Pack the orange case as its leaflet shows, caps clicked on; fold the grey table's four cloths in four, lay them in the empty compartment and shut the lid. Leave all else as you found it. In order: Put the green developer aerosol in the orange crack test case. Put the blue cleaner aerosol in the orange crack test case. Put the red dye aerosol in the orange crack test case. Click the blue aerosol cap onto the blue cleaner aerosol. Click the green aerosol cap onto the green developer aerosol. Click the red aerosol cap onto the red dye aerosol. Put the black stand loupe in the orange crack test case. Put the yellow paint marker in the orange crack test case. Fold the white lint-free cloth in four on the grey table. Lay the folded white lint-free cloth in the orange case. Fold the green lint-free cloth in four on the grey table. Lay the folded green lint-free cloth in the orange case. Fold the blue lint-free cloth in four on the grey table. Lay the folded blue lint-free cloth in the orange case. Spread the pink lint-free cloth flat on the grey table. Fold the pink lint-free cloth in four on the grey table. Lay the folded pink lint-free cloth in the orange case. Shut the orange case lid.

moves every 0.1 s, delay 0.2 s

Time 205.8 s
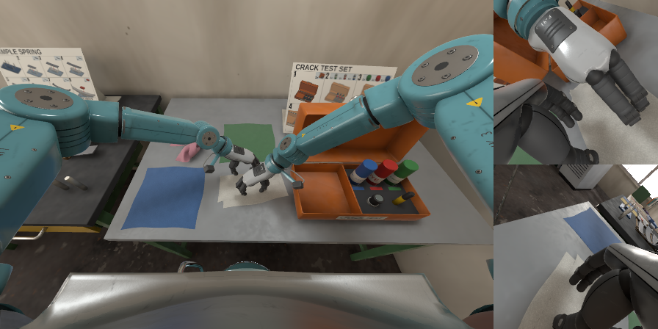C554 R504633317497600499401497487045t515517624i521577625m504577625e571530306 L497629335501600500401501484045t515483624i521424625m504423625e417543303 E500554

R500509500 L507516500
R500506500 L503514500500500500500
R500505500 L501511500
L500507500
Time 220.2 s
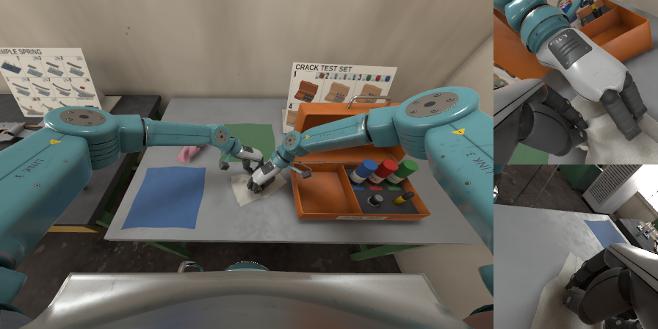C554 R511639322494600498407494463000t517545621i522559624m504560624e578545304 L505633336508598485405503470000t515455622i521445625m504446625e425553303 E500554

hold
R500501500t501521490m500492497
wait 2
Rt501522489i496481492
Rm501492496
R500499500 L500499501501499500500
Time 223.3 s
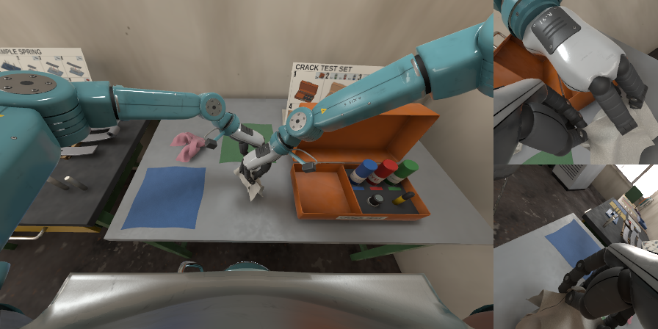C554 R504609317496600500400496491000t515548621i529553624m504557625e578513301 L503608333505599490400504492000t515455622i521445625m504446625e419538304 E500554

R498491498500503500500 L500493500500502500500
R498495498 L500496500
R499498499 L500498500
hold
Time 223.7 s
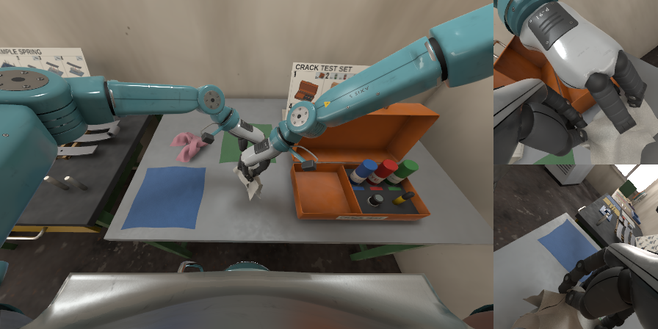C554 R503604316496600500400496497000t515549621i529553624m504557625e578508300 L503604332504599490400504497000t515455622i521445625m504446625e418537304 E500554

hold
hold
hold
hold
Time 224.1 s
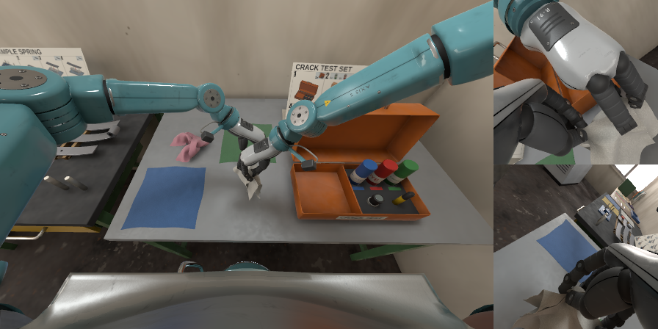C554 R503603316496600500400496497000t515549621i529553624m504557625e577508300 L503603332504599489400504497000t515455622i521445625m504446625e418537304 E500554

hold
B500497500
B499488499
B498473498
B497459498
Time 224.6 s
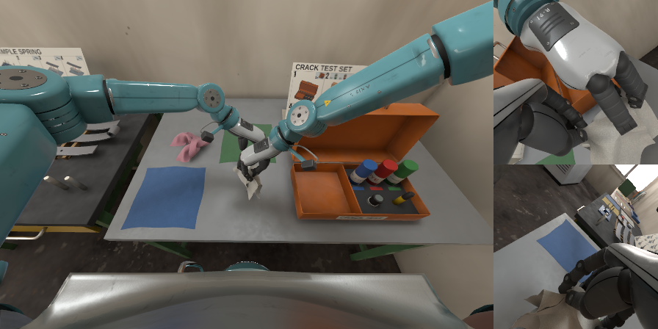C554 R503603316496600500400496497000t515549621i529553624m504557625e578508300 L503603332504599489400504497000t515455622i521445625m504446625e418537304 E500554

B496449497
B496445497
B496447497
B497454497
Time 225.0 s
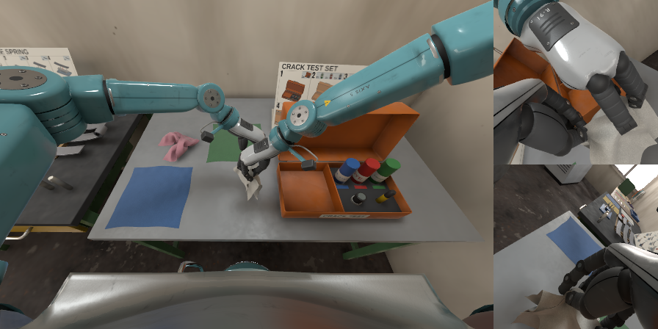C554 R503603316496600500400496497000t515549621i529553624m504557625e577508300 L503603332504599489400504497000t515455622i521445625m504446625e418537304 E500554

B497465498
B498479499
hold
L497500501500501500500
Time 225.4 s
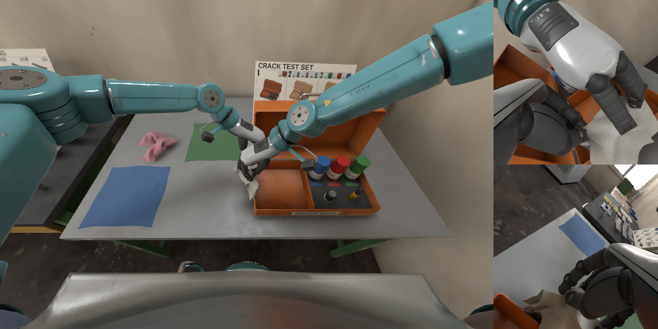C554 R503603316496600500400496497000t515549621i529553624m504557625e577508300 L503603332504599489400503497000t515455622i521445625m504446625e417537304 E500554

hold
hold
hold
hold
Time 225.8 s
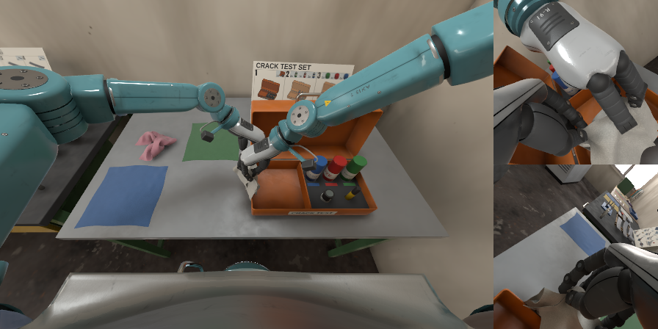C554 R503603316496600500400496497000t515549621i529553624m504557625e578508300 L503603332504599489400503498000t515455622i521445625m504446625e419537304 E500554

hold
hold
hold
R503501500 L503501500
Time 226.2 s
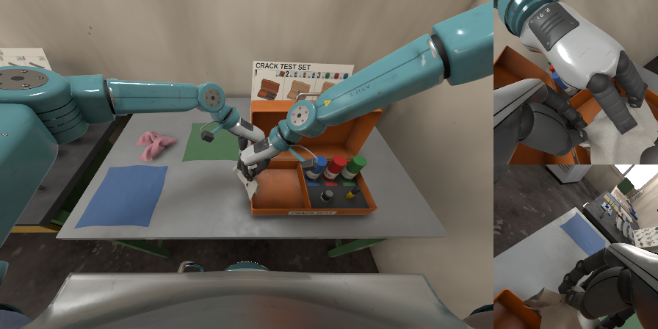C554 R503603316496600500400496497000t515549621i529553624m504557625e578508300 L503603332504599489400503498000t515455622i521445625m504446625e418537304 E500554

R506502500 L506502500
R510504499500501500500 L510504500501500500500
R512505499 L512505499502501500500
R514506498 L513506499
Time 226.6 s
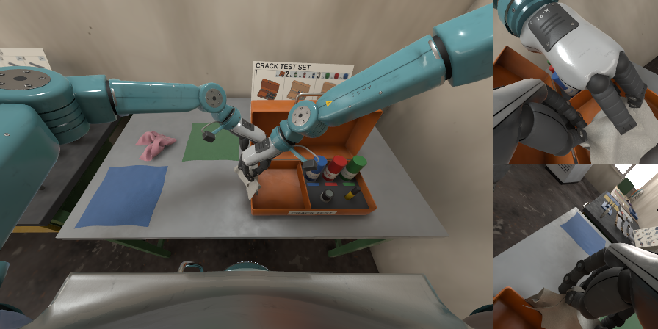C554 R504604316496600500400496497000t515549621i529553624m504557625e579508300 L504603332504599489400503498000t515455622i521445625m504446625e419537304 E500554

R514506498 L514507500501501500500
R515507499500501500500 L515508500502500500500
R514508499 L515508500502500500500
R514509499 L514509500
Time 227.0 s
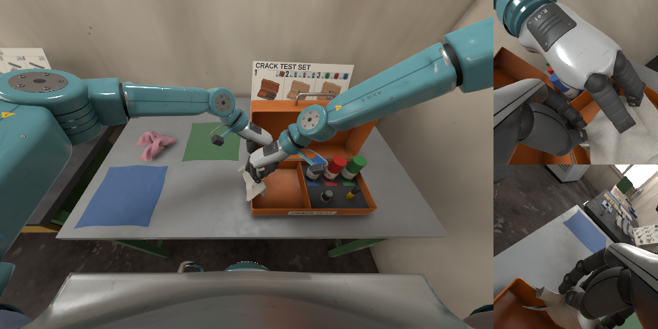C554 R510606316496600501400496498000t515549621i529553624m504557625e583510299 L509606332503600491400503499000t515455622i521445625m504446625e424539305 E500554

R513509499 L513510500
R513510499 L512511500
R512511499 L512511501
R512511499 L512511501e515504501
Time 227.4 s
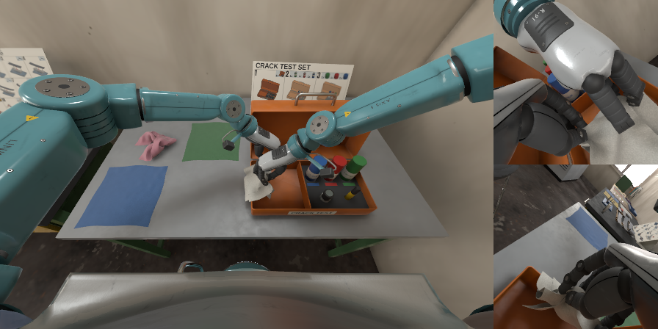C554 R516610315496600500400496499000t515549621i529553624m504557625e588513298 L515610332503600492400503499000t515455622i521445625m504446625e430541306 E500554

R511512500499500501500 L511511501e515504501
R511512500 L511512501501500501500e514506500
R511512499 L511513500
R511511499 L511512500
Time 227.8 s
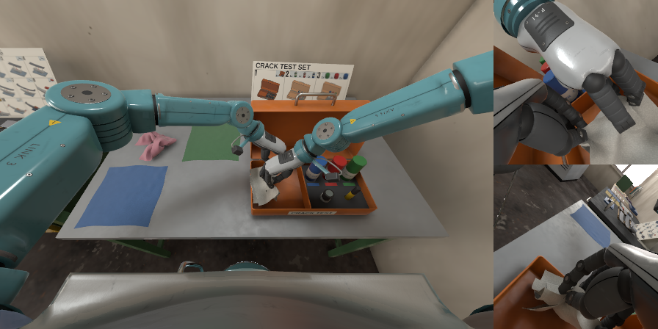C554 R521615315495600500400495499000t515549621i529553624m504557625e592517297 L520614332503600492400503499000t515455622i521445625m504446625e435544306 E500554

R512512499 L511511501
R512512499 L511512501
R512512499 L512512500
R511511500 L511512500
